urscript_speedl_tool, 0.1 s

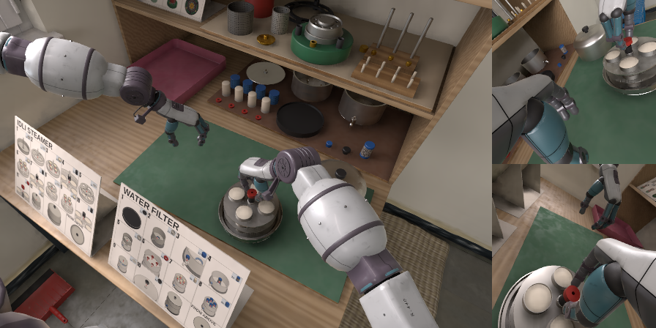R 47 760 513, -1 100 0, -68 0 73, 16, tips 21 33 153, 24 82 155, 9 56 86. L -175 738 702, 0 100 1, -98 0 -21, 63, tips 21 -16 153, 34 -100 155, 9 -100 155. Base. Camera 926, 3 77 63, 100 -3 0

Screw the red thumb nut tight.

speedl(in_tool([0.000, 0.000, 0.000, 0.00, 0.00, 0.00]), a=5) # right
rq_move(217) # right
set_thumb([-0.064, 0.026, 0.000]) # right
set_index([0.073, -0.015, -0.001]) # right
set_middle([0.000, 0.000, 0.000]) # right
speedl(in_tool([0.000, 0.000, 0.000, 0.00, 0.00, 0.00]), a=5) # left
rq_move(119) # left
set_thumb([0.000, 0.000, 0.000]) # left
set_index([0.000, 0.000, 0.000]) # left
set_middle([0.000, 0.000, 0.000]) # left
set_base([0.000, 0.000, 0.00])
